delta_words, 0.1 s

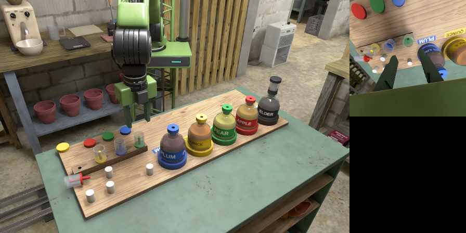R -102 493 667, 0 100 0, 84 0 54, 51. Base. Camera 638, 1 58 82, 100 -2 0

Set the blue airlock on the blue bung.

R left 46 down 15 near 15 tipaway 0 B500500500
